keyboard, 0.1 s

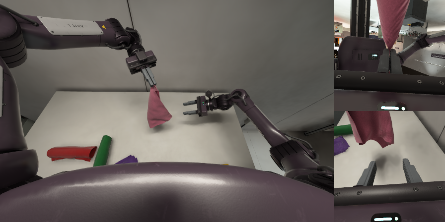R 109 575 371, -91 40 8, 8 0 100, 54. L -57 327 332, 46 38 -80, 87 0 50, 2. Base. Head 0 58. Camera 1640, 0 85 53, 100 0 0

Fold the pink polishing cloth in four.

R> a6 r6 s8 q3
